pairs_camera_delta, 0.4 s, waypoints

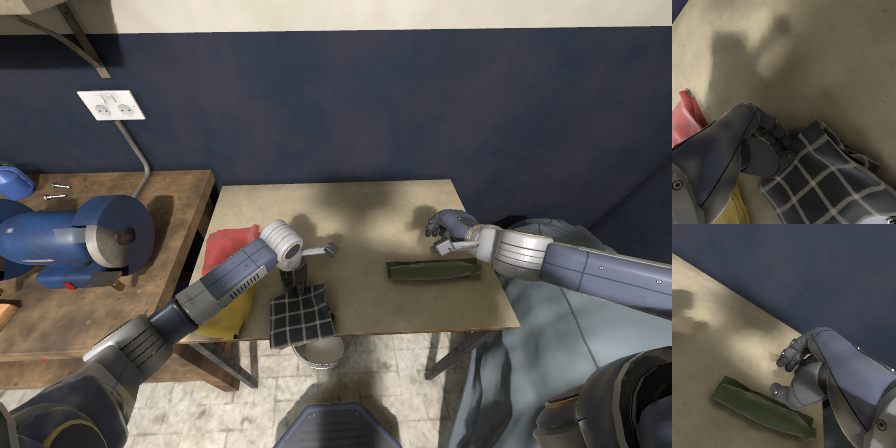R 232 39 638, -15 46 88, -5 -89 45, 24, tips 15 27 125, 21 66 126, 4 67 125, -13 66 121, -27 69 109. L -96 178 732, 1 92 40, 2 40 -92, 0, tips 15 -40 124, 21 -57 124, 4 -53 127, -13 -49 121, -27 -51 109. Base. Head -3 50. Camera 1504, 0 -64 -77

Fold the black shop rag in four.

R: position x=+0 y=+0 z=-1 grip=+1 thumb thumb_x=+0 thumb_y=+0 thumb_z=-1 index index_x=+0 index_y=+1 index_z=+0 middle middle_x=+0 middle_y=+1 middle_z=+0 little little_x=+0 little_y=+0 little_z=+0 | L: position x=-2 y=-25 z=+23 rotation rx=-2.9 ry=+1.2 rz=+1.2 grip=+1 thumb thumb_x=+2 thumb_y=-20 thumb_z=-9 index index_x=-1 index_y=+7 index_z=-3 middle middle_x=+0 middle_y=+9 middle_z=-5 ring ring_x=+0 ring_y=-1 ring_z=+0 little little_x=+0 little_y=-1 little_z=+0 | base forward=+0 left=+0 turn_left=+0.0 | head pan=-0.6 tilt=-0.1
